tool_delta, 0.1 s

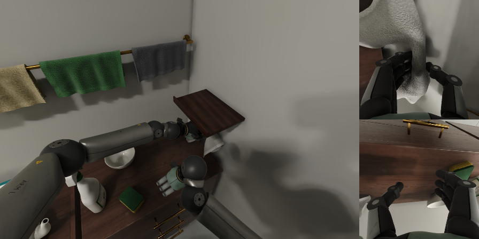R -36 617 289, -34 90 26, -75 -10 -65, 69, tips 0 -44 145, 23 43 146, 0 43 146, -23 43 147. L 129 561 545, 71 49 51, 43 -87 23, 23, tips 0 21 144, 23 -20 146, 0 -19 146, -23 -19 146. Base. Head -8 42. Camera 706, 0 67 74, 100 0 0

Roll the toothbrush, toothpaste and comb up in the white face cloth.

R500500500500500500501t500500500i500500500m500500500r500500500 L501488493502501500486t500498499i500501499m500502499r500502500
